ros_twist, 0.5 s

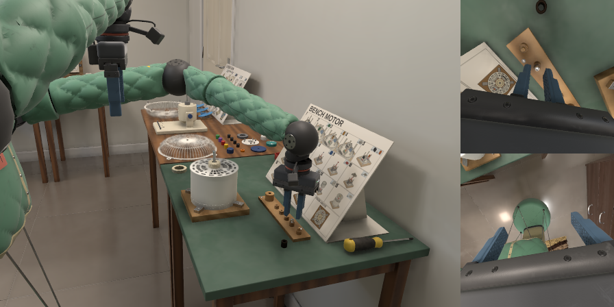R 453 -184 369, 0 0 -100, 0 -100 0, 110. L 878 -146 52, 0 0 -100, -73 68 0, 23. Camera 512 -947 540, 21 91 -35, 98 -22 3

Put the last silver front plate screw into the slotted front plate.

right_twist: {linear: {x: 0.000, y: 0.000, z: 0.000}, angular: {x: 0.00, y: 0.00, z: 0.00}}
right_gripper: {position: 0.110}
left_twist: {linear: {x: 0.000, y: 0.001, z: -0.020}, angular: {x: 0.00, y: 0.00, z: 0.00}}
left_gripper: {position: 0.023}
